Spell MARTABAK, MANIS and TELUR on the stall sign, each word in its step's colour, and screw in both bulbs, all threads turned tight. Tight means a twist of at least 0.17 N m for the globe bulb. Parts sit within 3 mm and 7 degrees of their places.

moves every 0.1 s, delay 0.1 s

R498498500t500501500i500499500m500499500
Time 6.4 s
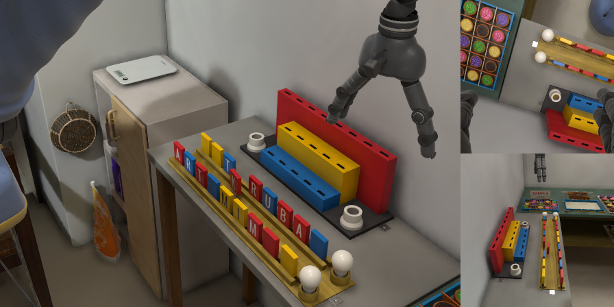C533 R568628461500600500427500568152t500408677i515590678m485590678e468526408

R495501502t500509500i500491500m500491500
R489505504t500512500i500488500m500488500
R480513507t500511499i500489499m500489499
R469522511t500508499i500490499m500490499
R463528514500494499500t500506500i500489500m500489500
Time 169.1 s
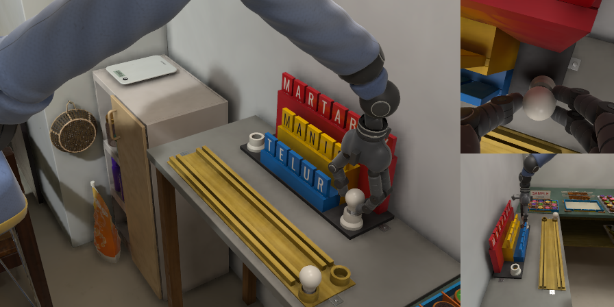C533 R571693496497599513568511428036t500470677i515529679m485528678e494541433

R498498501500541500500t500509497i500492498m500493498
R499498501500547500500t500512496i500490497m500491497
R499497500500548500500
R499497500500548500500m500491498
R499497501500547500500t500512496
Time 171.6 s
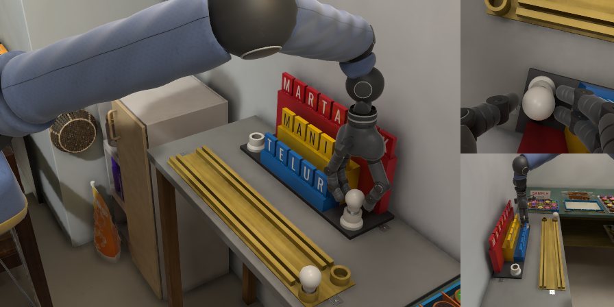C533 R571693497503599488430511570047t500465677i515534679m485534678e505562428

R498497499500455500500
R498498500500452500500e493492492
R498499500500452499500e491488494
R498498500500452499500
R498497500500453500500
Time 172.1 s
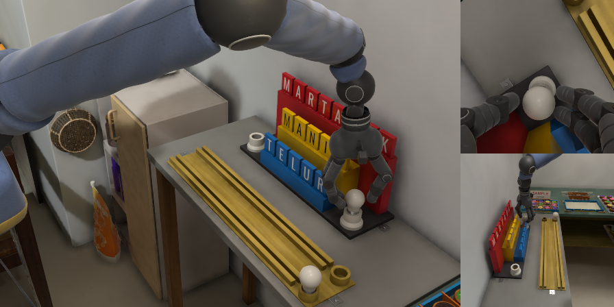C533 R571693497512599494401512497047t500465677i515534679m485534678e501557424

R498498500501453500500
R499499499501452500500
R498498499500453500500
R498498500500453500500
R498498500500452499500
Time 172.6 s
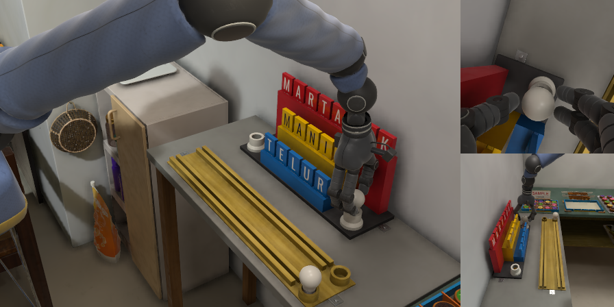C533 R571693497511599506442511419047t500465677i515534679m485534678e496552420

R498499499500452499500
R499498499500453500500
R499498500500452500500
R499499500500452500500t500503500i500497500m500497500
R499498499500459500500t500505500i500494500m500494500
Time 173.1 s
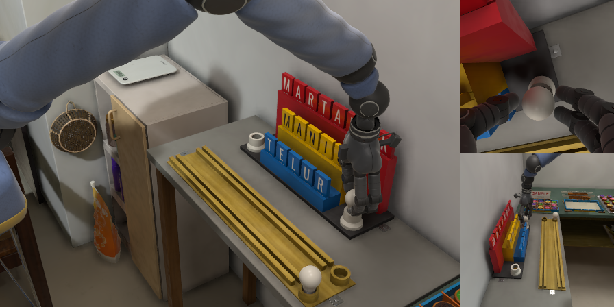C533 R571693497503599512530511405047t500465677i515534679m485534678e494545426

R499497500501470500500t500505500
R498499500501483500500t500505500i500494500m500494500
R498499500500495500500t500505500i500494500m500494500
R498498499500508500500t500501500i500498500m500499500
R498498500500520500500t500504498i500496498m500497498
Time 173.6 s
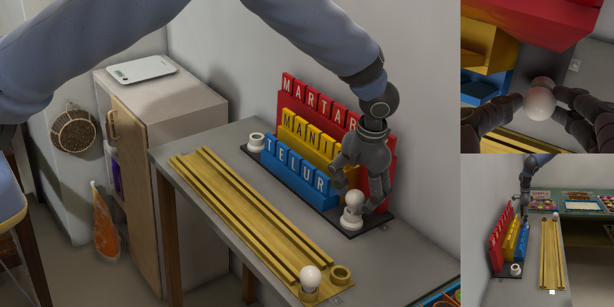C533 R571693497496599512571511430035t500470677i515528679m485528679e494541434

R498499500500533500500t500509497i500493497m500493497
R498498500500543500500t500513496i500490497m500490497
R498497500500548500500
R498497501500548500500
R499497501500547500500m500492498
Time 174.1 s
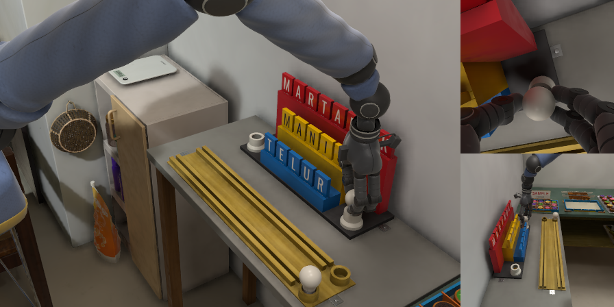C533 R571694497505599512512512401033t500471676i515527678m485527678e494547423

R499497501500547500500
R499497501500548500500
R499497500500548500500
R499497500499548500500e512518503
R499496500499547500500
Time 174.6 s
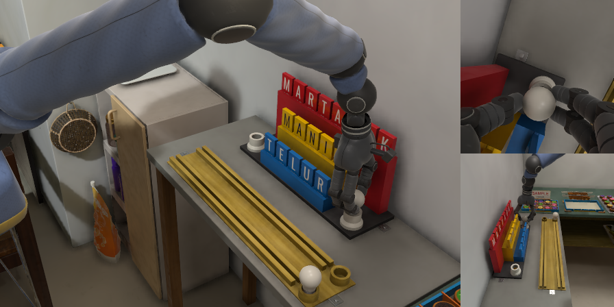C533 R571694497513599504429512431033t500471676i515527678m485527678e497553419

R499497500500547500500
R499497500500548500500
R499496500500548500500
R499497500500548500500
R499497499500549501500t500511497e511513515
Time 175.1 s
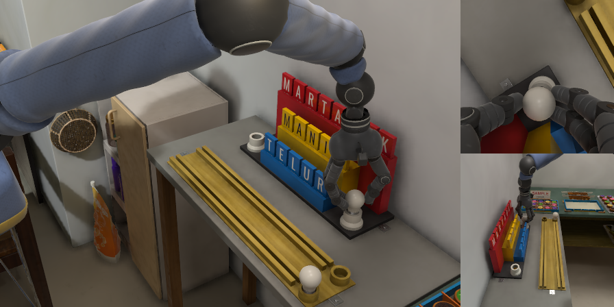C533 R571694497511599493402512515033t500472676i515528678m485527678e502559424

R499496499499543501500t500505499i500496499m500496499
R498497500499532500500t500499500i500501500m500501500
R498497500500519499500t500498500i500501500m500501500
R498497500500508500500t500497500i500503500m500503500
Rt500497500i500504500m500504500
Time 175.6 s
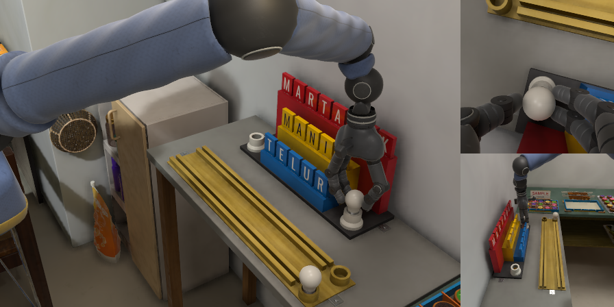C533 R571694496503599487434512574037t500470677i515529679m485529678e505563428

R499498500t500495500i500505500m500505500
hold
Rt500498500
R499498500500497500500
R498498500500489500500
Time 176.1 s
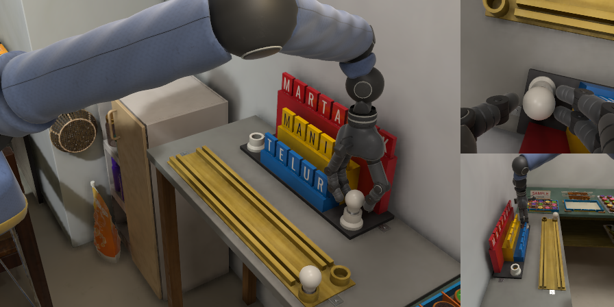C533 R571693496503599487435512575047t500465677i515534679m485534679e506563429

R498498500501478499500
R498498500501465499500e497498491
R498497499500455500500
R498498500500451500500
R498498501500451499500
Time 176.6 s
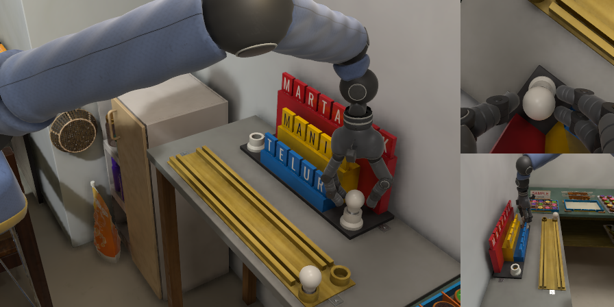C533 R571693496509599490406511532047t500465677i515535679m485535679e503560425

R498498501500452499500e491490492
R498498500500453500500
R498498499500453500500
R499498499501453500500
R499498500501454500500
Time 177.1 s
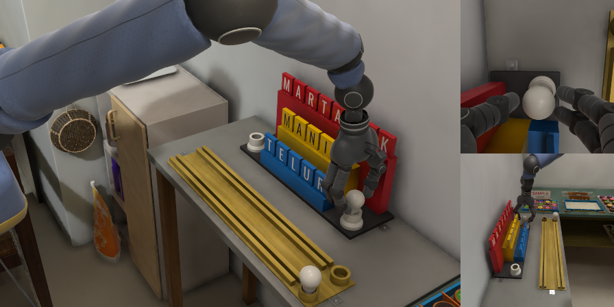C533 R571693497513599501418511444047t500465677i515535679m485535679e498554420

R498498500500454500500
R498498500500453499500
R498498500500453499500
R498499499500453500500
R499498499500453500500
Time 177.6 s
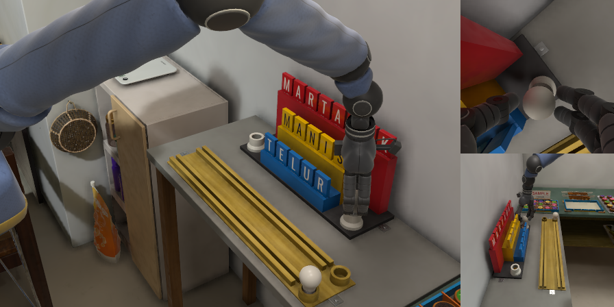C533 R571693497507599511493511401047t500465677i515535679m485535679e495549421

R499499499500454500500t500505500i500494500m500495500
R499498500500462500500m500494500
R499498500500473500500t500506500i500493500m500494500
R498498499500486500500t500506500i500493500m500494500
R498498499501497500500t500506500i500498500m500494500
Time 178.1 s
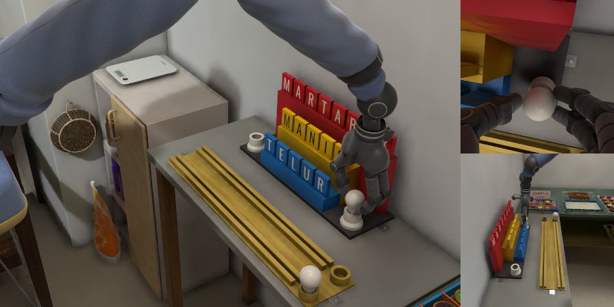C533 R571693497498599512564511424037t500470677i515529679m485530679e494542432

R498499500501509500500t500505498i500495498m500496498
R498499500500520500500t500516494i500486495m500488496
R499498500500533500500t500526489i500478492m500480493
R498498501500544500500t500529487i500476491m500477492
R498497500500548500500t500529488
